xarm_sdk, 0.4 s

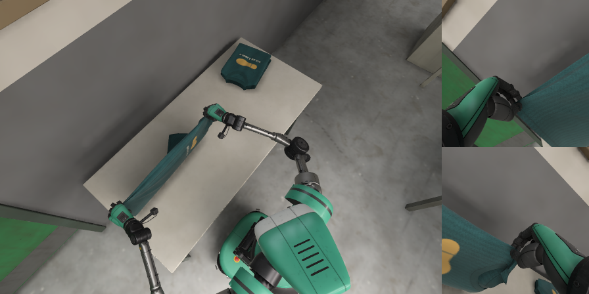R 681 -306 1127, 51 1 -86, 86 0 51, 0, tips 15 44 122, 19 58 125, 5 58 125, -12 53 122, -28 55 109. L 681 308 1126, 51 0 -86, -86 0 -51, 1, tips 18 -42 123, 25 -59 126, 4 -58 126, -13 -52 122, -28 -54 109. Base. Camera 216 170 2248, 24 -31 -92, -78 -62 0
right.set_servo_cartesian([680.7, -305.6, 1126.5, 149.4, -0.2, 90.3])
right.set_gripper_position(0)
right.move_thumb(15.4, 44.5, 121.9)
right.move_index(19.0, 58.5, 125.3)
right.move_middle(4.8, 57.7, 125.1)
right.move_ring(-12.4, 53.0, 122.0)
right.move_little(-27.7, 54.7, 109.3)
left.set_servo_cartesian([681.2, 308.0, 1126.1, -149.2, 0.1, -89.9])
left.set_gripper_position(12)
left.move_thumb(18.3, -42.3, 122.8)
left.move_index(24.8, -58.9, 126.1)
left.move_middle(4.4, -58.4, 125.8)
left.move_ring(-12.7, -51.7, 122.0)
left.move_little(-27.7, -53.7, 109.3)
base.move(0.0, 0.0, 0.0)

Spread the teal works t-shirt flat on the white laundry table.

right.set_servo_cartesian([709.8, -306.3, 1127.8, 149.2, -0.2, 90.2])
right.move_thumb(19.4, 69.6, 108.9)
right.move_index(19.5, 40.1, 117.7)
right.move_middle(4.9, 48.6, 120.8)
right.move_ring(-12.4, 53.4, 121.9)
right.move_little(-27.6, 54.7, 109.3)
left.set_servo_cartesian([710.0, 308.1, 1127.2, -148.9, 0.1, -89.9])
left.set_gripper_position(0)
left.move_thumb(19.3, -70.1, 108.3)
left.move_index(20.3, -39.5, 117.8)
left.move_middle(4.0, -48.1, 120.8)
left.move_ring(-12.5, -52.3, 121.7)
left.move_little(-27.6, -53.7, 109.3)
base.move(-27.7, -0.6, 0.0)
